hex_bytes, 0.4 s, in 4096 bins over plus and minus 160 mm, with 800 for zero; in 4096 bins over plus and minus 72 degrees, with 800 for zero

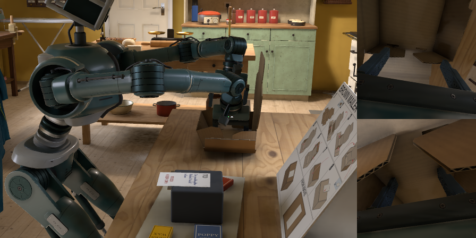R 169 483 1465, 5 94 34, -99 0 14, 81. L 171 412 1622, -12 99 -11, -98 -10 17, 103. Base. Camera 500, 0 27 96, 100 -1 0

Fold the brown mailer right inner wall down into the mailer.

80080080080080080044B80577C8108347FE8084E1800800800
